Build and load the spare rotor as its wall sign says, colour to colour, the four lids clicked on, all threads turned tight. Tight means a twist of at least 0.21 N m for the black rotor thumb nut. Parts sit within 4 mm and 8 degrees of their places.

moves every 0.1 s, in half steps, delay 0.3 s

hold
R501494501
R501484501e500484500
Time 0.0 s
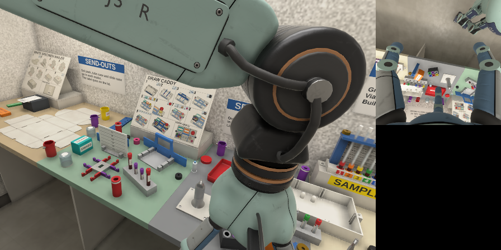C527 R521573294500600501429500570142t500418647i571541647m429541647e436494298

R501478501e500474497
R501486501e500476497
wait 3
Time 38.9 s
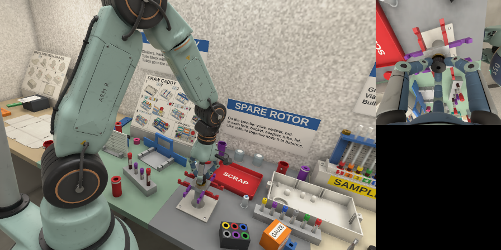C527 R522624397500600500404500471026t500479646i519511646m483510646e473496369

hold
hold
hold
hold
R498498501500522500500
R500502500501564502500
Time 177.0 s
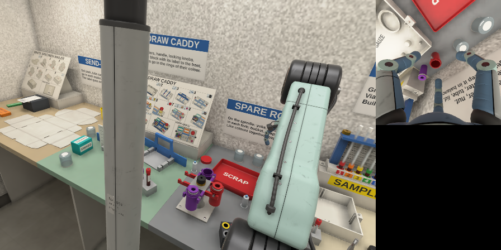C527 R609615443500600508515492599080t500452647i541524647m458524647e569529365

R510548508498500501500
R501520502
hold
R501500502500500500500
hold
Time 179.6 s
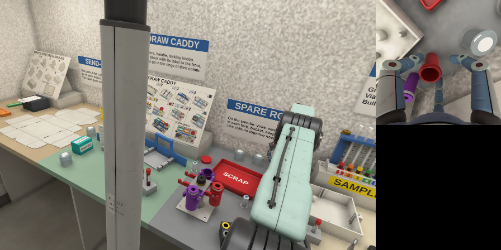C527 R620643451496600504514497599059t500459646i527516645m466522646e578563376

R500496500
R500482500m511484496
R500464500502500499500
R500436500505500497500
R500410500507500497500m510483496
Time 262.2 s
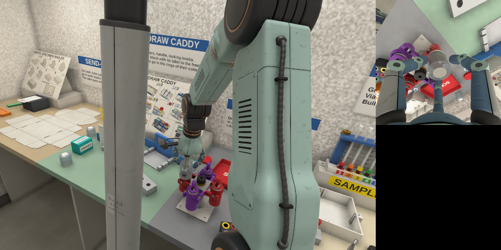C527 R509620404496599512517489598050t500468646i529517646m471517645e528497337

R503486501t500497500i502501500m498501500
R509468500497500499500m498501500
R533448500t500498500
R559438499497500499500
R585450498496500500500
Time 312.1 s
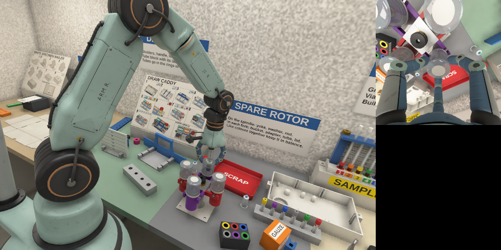C527 R530619410500600500517500598040t500472646i525515645m476513646e474499377

hold
Rt500516494i480489491m519489491
Rt500505499i493496498m507496498
Rt500499500i501500500m499500500
Rt500497500i503501500m498502500
Rt500495500i504502500m496502500
Rt500494500i505503500m494504500
Ri503503501
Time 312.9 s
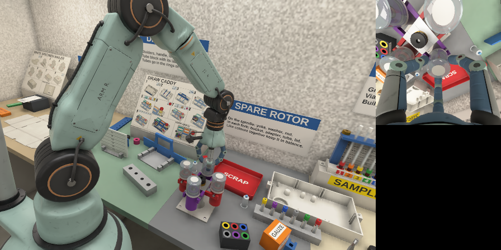C527 R530619410500600500517500598044t500470646i527515646m475514646e474499377

Ri501501501
hold
hold
R500486500
R497464499t500494500i506503500m495503500
R496434497t500482500i516510500m484509500
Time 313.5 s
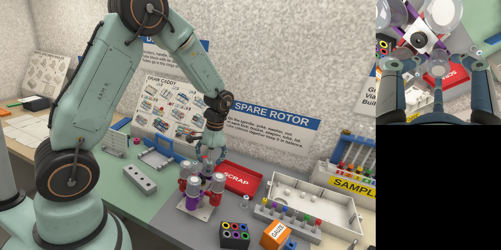C527 R530619410500600500517500598057t500464646i531518647m468518646e474499377

R497408493t500471500i526515500m475515500
R491400478t500464500i532518500m469518500
R484410466t500474500i526515499m474515499
R482440462t500486500m484509499
R484474466t500492499
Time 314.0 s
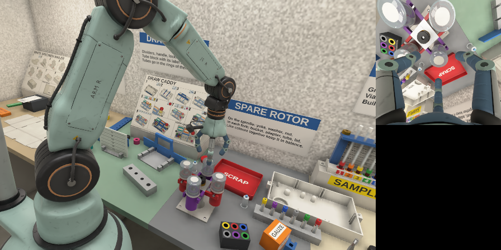C527 R529608410500600500517500598078t500452647i540523647m459523647e467495372

R490494480
Rt500499500
hold
hold
hold
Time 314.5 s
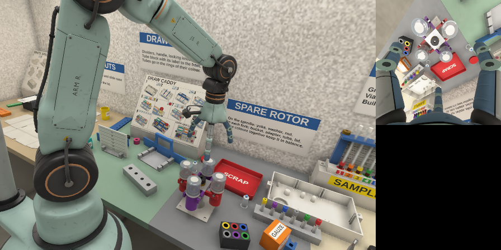C527 R525592401501600500517500599142t500417646i571541646m429541646e457491364

hold
hold
hold
hold
hold
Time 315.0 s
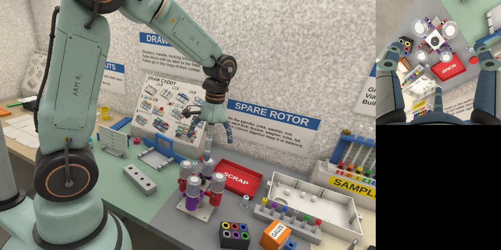C527 R525592401500600500517500599142t500418647i571541646m429541646e457491364

hold
hold
hold
hold
hold
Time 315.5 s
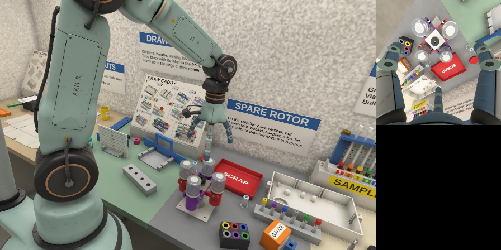C527 R525592401500600500517500599142t500418647i571541646m429541646e457491364

done
